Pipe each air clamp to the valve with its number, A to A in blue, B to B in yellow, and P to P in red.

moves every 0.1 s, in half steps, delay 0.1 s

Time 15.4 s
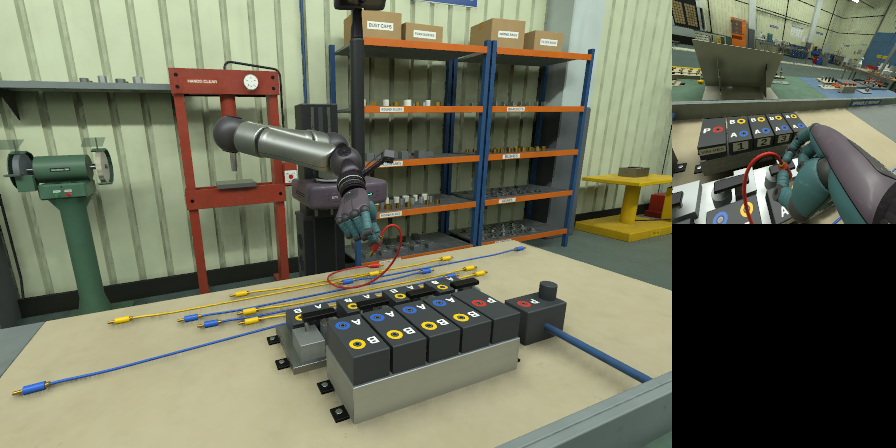C514 R525554420542586471468484407002t517534606i518558608m506545562r490543555l478542550e430499496

R636486487496510477500e587546410
R636486487496510477500e594542416
R636486487497510477500e603536421
R636486487497510477500e608536428
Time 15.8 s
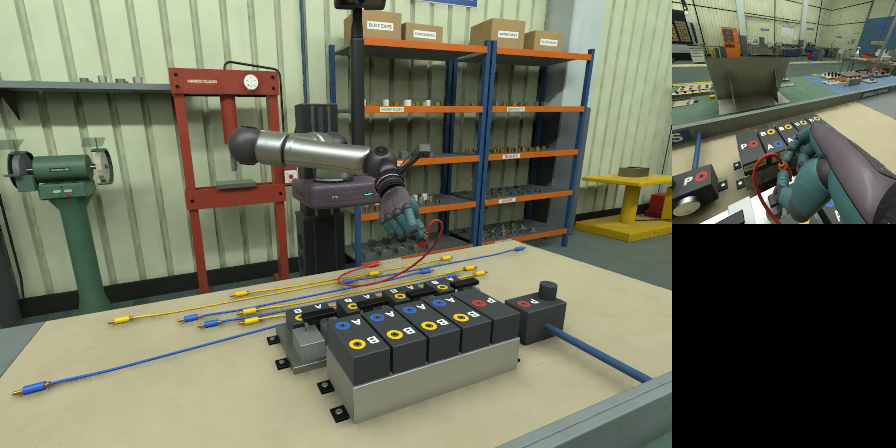C514 R548552417551579467460487409002t517534606i518558608m506545562r490543556l478542551e445506482

R634486487497510477500e609538436
R634486487496510475500
R634488485496510475500
R633496480496512477500
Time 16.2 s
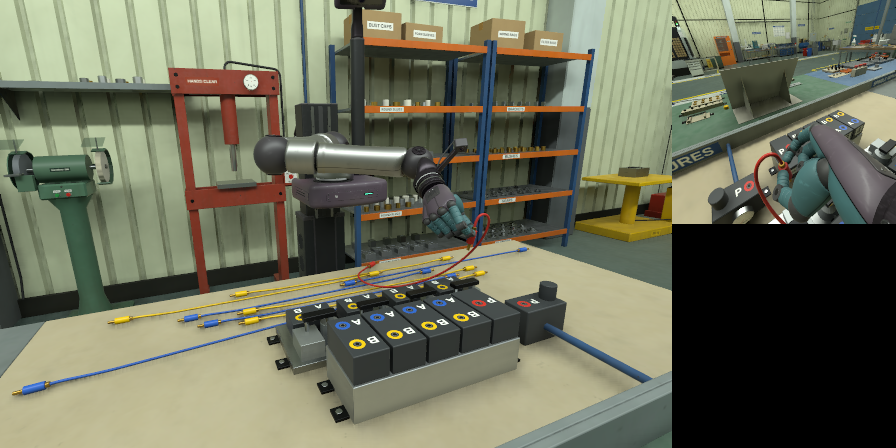C514 R574549414560570462453492412002t517534606i518558608m506545562r490543556l478542551e464512472

R624504473497512477500e618536468
R590532457497510477500e590554482
R549562445497510479500t502517491i504482487e554566494
R509582445496506485500t503520488i505480484e520564503
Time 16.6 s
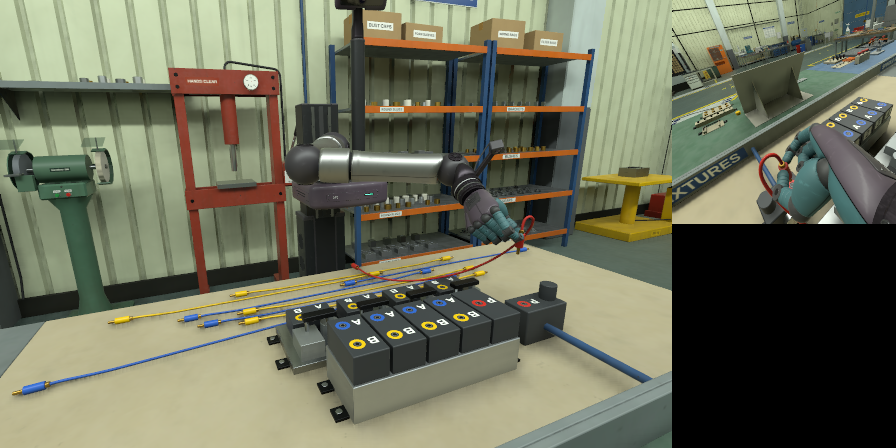C514 R588553408565563458447497415002t517534606i518558608m506545562r490543556l478542551e481519468

R487590455498504490500t503523485i505478481e503558507
R482578473t504526483i506476479e495546507
R488560486e499536506
R494534497t503522487i505478482m500500499r500501499l500501499
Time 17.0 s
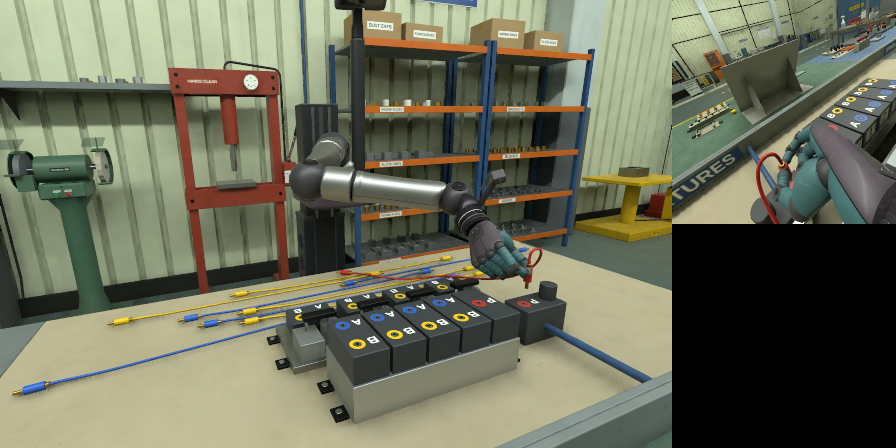C514 R587567401567559456446499416002t517535606i519558608m506545562r490543556l478542551e481528469

Rt502517490i504481485r500501498
Rt502513493i503485489
Rr499500500
hold
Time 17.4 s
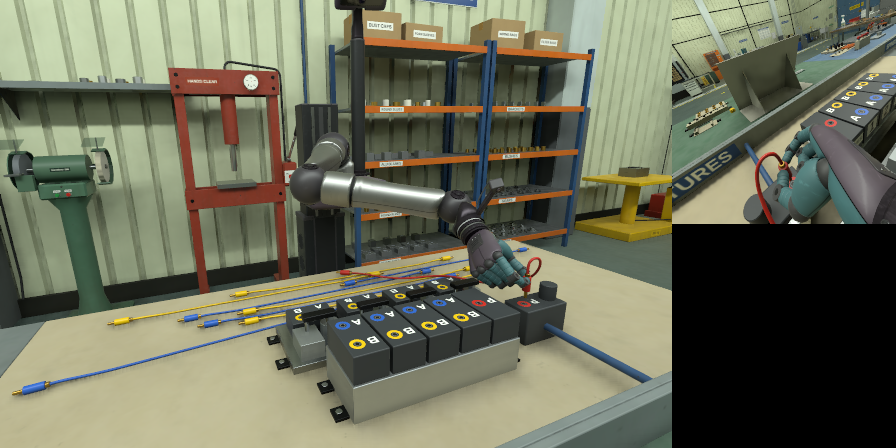C514 R587569401567559456446499416002t517535606i519558608m506545561r490544554l478543550e481529469

hold
Rm500500501r500499501l500499501
hold
R496498501
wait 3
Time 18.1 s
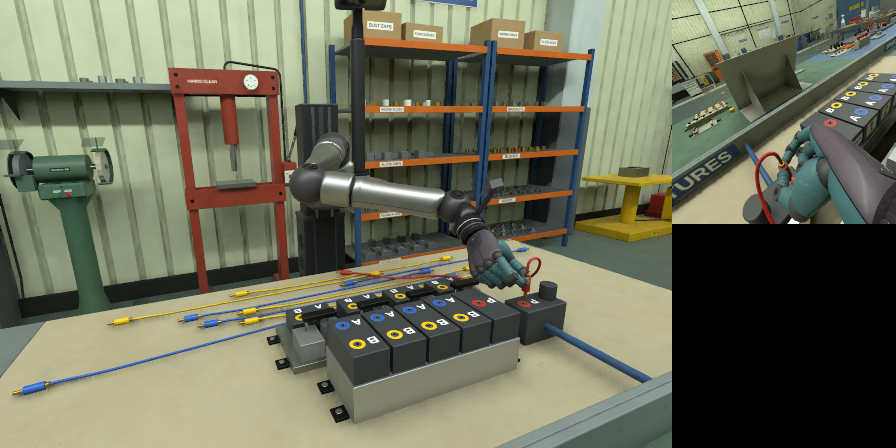C514 R586569401567559456446499416002t517535606i519558608m506545562r490543556l477542551e480529469

R498504502504502501500
R498512500508506501500
R498514500
R500514500
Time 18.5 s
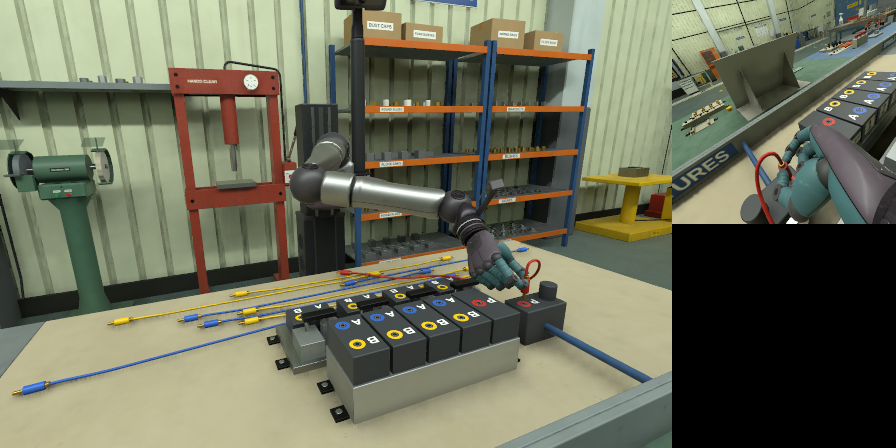C514 R586571401566561456444501417002t517535606i519558608m506545562r490543556l477542551e482529469

R500512502
R500512502
hold
R498504502
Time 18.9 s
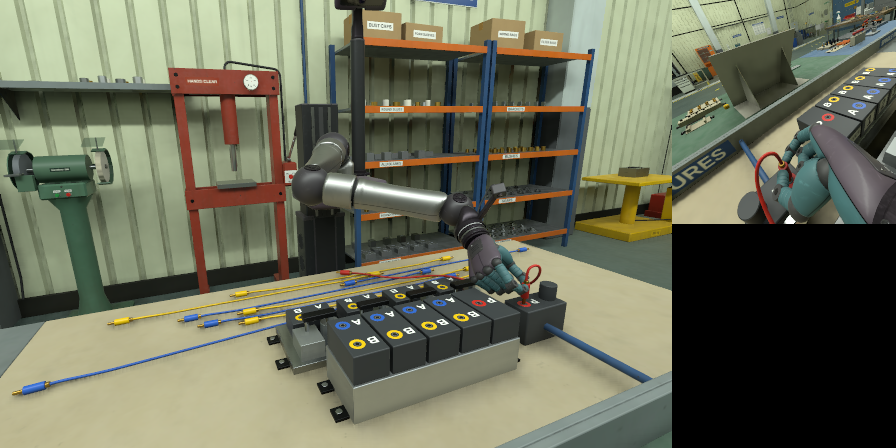C514 R586573401566561456444501417002t517535606i519558608m506545562r490543556l477542551e482530469

hold
hold
hold
R500502502
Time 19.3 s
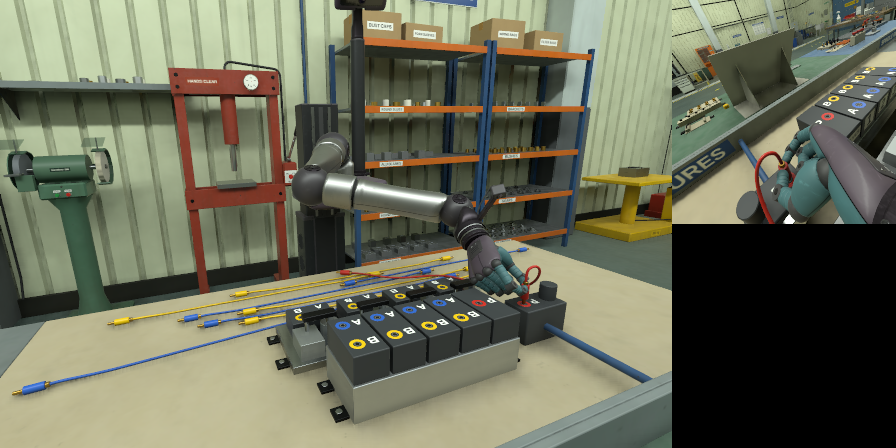C514 R586573401566561456444501417002t518534606i519558608m506545562r490543556l477542551e482530469

R499506504
R499508504t501515493i503484488
R499510504t502518490i504481485
R501512504t502522488i504479483
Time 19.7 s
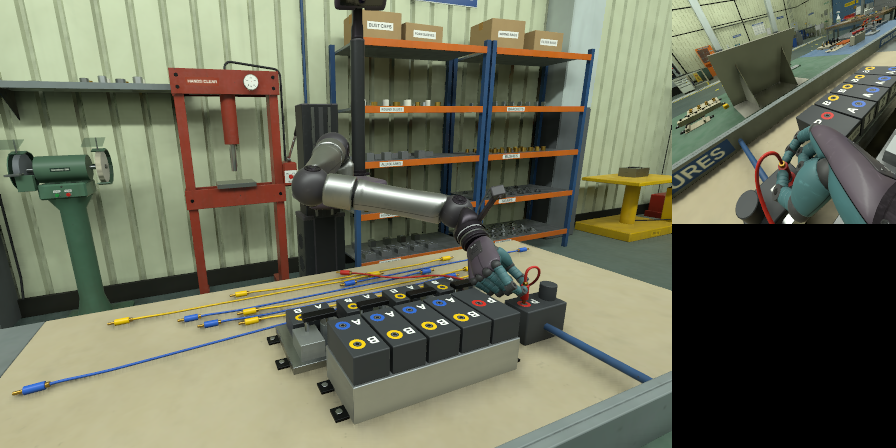C514 R586573401566561456444501417003t518534607i519558607m506545562r490543556l477542551e482530469

R501512504t503525484i505477480
R501512504t503527482i506475478
R501512504t504530479i506473475
hold
